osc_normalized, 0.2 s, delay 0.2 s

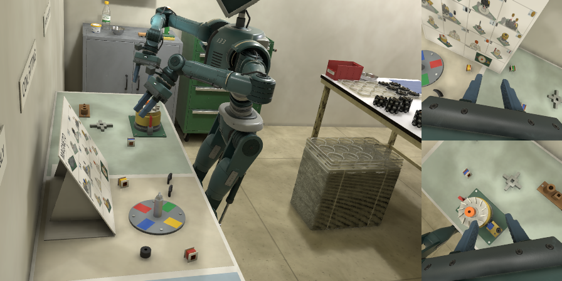R 419 -71 1045, 24 36 -90, 83 -55 0, 56. L 478 371 1086, 60 13 -79, 25 -97 2, 40. Base. Camera 665 1734 1649, -29 -86 -42, -96 25 14

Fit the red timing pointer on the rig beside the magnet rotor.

[0.069, -0.347, 0.049, 0.027, -0.051, -0.356, -0.01, 0.000, 0.000, 0.000, 0.000, 0.000, 0.000, 0.28, 0.000, 0.000, 0.000]
